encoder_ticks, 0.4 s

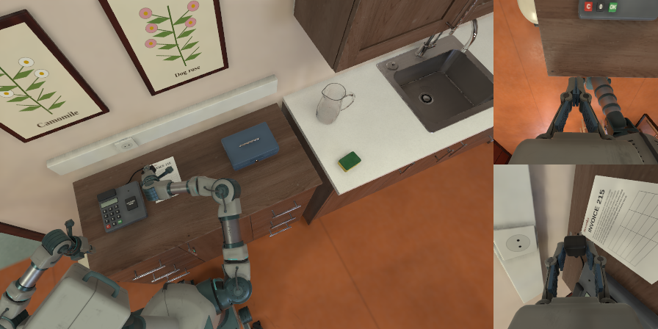R joints 115 20 -112 93 -122 59 -16, 666 -30 109, 75 8 -65, -63 -22 -75, 35. L joints 118 60 -85 118 -67 106 -118, 389 263 180, 0 0 -100, -1 -100 0, 0. Torso joints 303. Base. Camera -13 -302 1373, 38 -11 -92, -38 -92 -5
3356,2276,776,3112,656,2714,1869,35,3386,2729,1085,3391,1281,3256,700,0,303,0,0,2048

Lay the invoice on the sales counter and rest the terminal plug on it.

3327,2314,805,3144,638,2709,2048,0,3387,2729,1085,3391,1281,3257,701,0,302,0,0,2048
